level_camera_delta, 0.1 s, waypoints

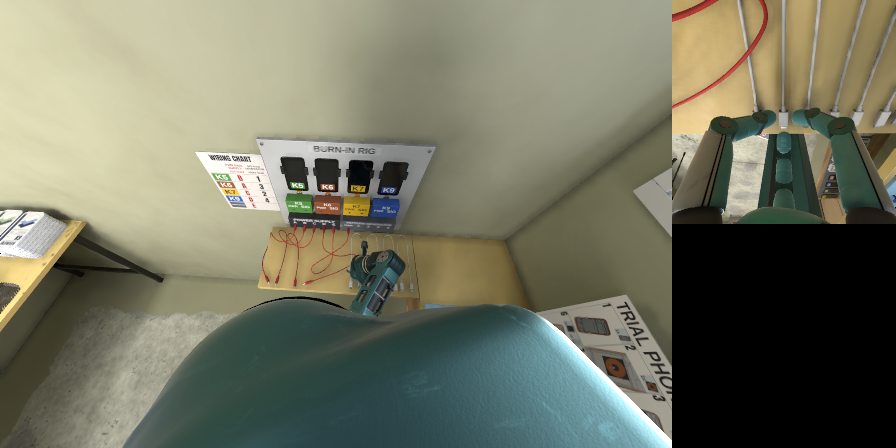R 94 825 271, 0 100 -6, 83 -3 -56, 23, tips 0 -20 152, 17 10 153, -18 10 153. Base. Head -30 57. Camera 855, 0 84 54, 100 0 0

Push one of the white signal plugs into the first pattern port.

R500512499500499500500t500500500i500500500m500500500 B500500499 E503499
